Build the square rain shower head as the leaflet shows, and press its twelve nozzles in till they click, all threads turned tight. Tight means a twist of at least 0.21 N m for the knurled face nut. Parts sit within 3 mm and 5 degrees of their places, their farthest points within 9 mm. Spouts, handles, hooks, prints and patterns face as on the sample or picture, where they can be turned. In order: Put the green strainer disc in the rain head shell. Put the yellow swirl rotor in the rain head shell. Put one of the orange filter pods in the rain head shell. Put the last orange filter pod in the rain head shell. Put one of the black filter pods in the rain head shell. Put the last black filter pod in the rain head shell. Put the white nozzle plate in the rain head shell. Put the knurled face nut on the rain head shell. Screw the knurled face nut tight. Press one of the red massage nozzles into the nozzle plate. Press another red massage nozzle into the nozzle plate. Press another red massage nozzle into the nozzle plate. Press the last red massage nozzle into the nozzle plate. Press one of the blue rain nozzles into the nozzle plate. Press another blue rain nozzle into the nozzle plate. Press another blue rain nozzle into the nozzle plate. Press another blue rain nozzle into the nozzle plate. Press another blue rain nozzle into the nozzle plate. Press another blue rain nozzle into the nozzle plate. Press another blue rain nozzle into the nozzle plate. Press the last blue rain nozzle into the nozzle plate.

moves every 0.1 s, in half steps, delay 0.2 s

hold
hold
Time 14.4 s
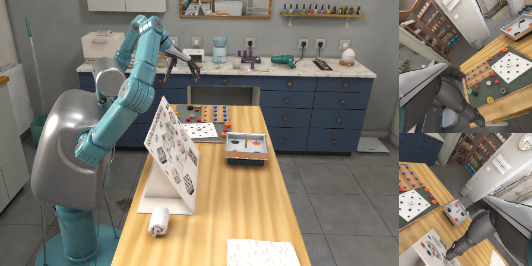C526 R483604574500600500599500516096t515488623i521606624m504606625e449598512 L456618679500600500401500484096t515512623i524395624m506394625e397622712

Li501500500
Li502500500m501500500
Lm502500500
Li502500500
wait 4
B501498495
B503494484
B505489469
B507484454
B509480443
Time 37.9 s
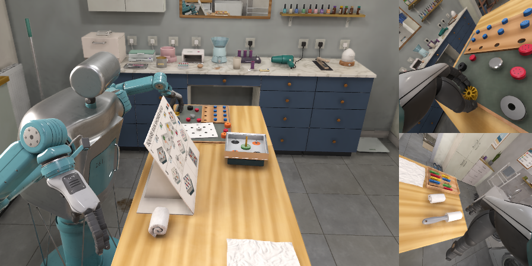C526 R440631393500600500570500428096t515488623i521606624m504606625e370632417 L471685687500600500442500419038t515480625i524426625m507427625e386656676

Li500504500m500500499
Li500504500
Lt500495500i499500500m500502500
Lt501491499i499501499m500504499
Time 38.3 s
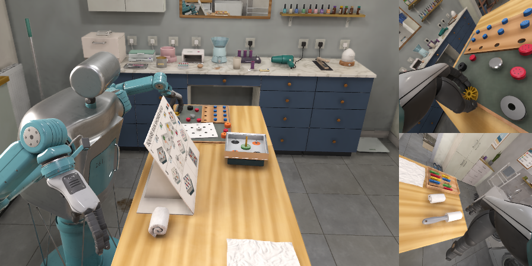C526 R440631393500600500570500428096t515488623i521606624m504606625e370632416 L471685687500600500442500419036t515480624i524430625m507429625e386656676

Lt501493500i500499500m500503500
Li500501499m500503499
L500494500t500495499i500502500
L500486500
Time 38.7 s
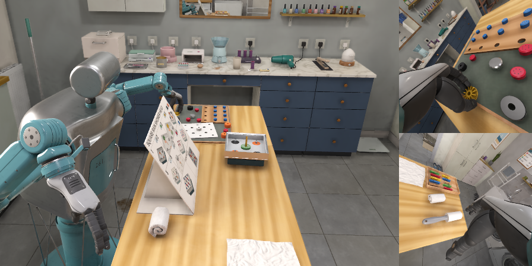C526 R440631393500600500570500428096t515488623i521606624m504606625e370632416 L471685687500600500442500419034t516478624i524429625m507429625e386656676

L500472500
L501456497501502502500
L510442485501510502500e525490511
L523434471500520500500e536490514
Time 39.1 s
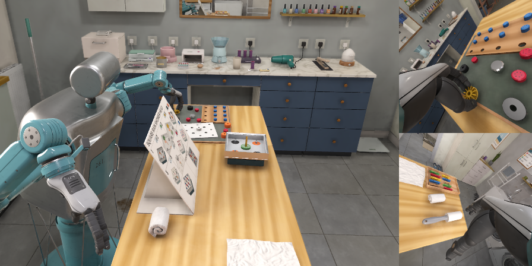C526 R440631393500600500570500428096t515488623i521606624m504606625e370632416 L471681687500600500442500419034t516479624i524429625m507429625e386655676

L539440448500530500500e551484517
L552452426500536500500e565478518
L561468413500540500500e573482516
L564478411500540500500
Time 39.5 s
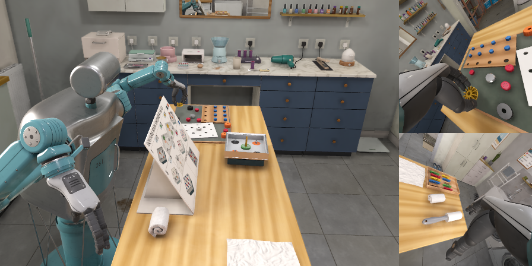C526 R440631393500600500570500428096t515488623i521606624m504606625e370632416 L477668679500600500429500430034t516479624i524429625m507429625e394652679

L564484411500538500500
L565490408500538500500
L567492407500540500500
L566490410497540499500
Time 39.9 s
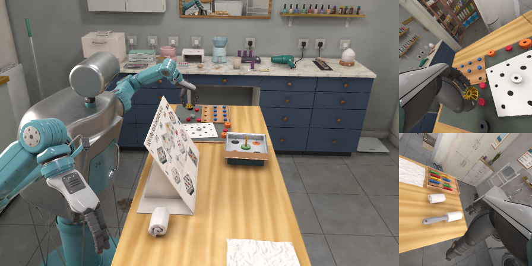C526 R440631393500600500570500428096t515488623i521606624m504606625e370631417 L490664660500600501412500453034t516479624i524429625m507429625e410647682

L564490411497538499500t499494499m500504499
L563490409499538498500t499493499i500503499
L565490408499538498500m500505499
L566488410499536498500
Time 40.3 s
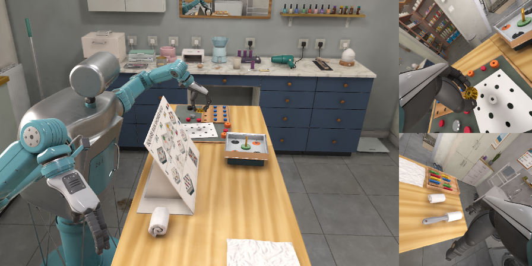C526 R440631393500600500570500428096t515488623i521606624m504606625e370631417 L504662640499600500402499480034t515478624i524429625m507429625e427641681

L566490410500534500500
L566490410500530500500t501492499
L563490409499524498500e577476454
L563490409499520498500
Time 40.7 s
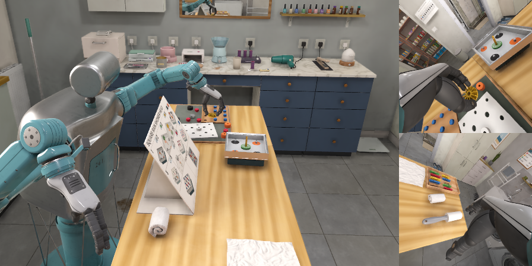C526 R440631393500600500570500428096t515488623i521606624m504606625e370631417 L518660621499600501400499506033t515479624i524430625m507430625e446636675

L564488411499516498500
L566490410499514498500
L565492408499510498500
L564494411499508498500
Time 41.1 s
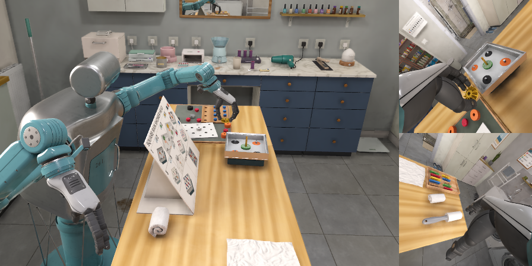C526 R440631393500600500570500428096t515488623i521606624m504606625e370632417 L532657601499600500402499520033t515478624i524430625m507430625e462632663

L557500419e552484422
L550504430501504497500e539486432
L538510446
L527516462
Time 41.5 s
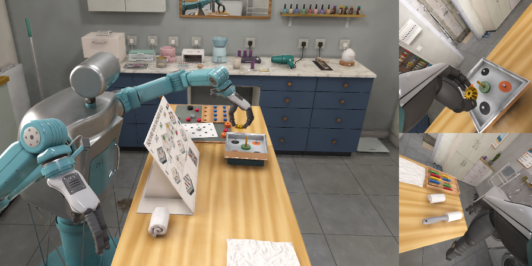C526 R440631393500600500570500428096t515488623i521606624m504606625e370632417 L545657583499600500403499525033t515478624i524430625m507430625e476628646

L516518479500500500500
L507512492
L502506499
hold
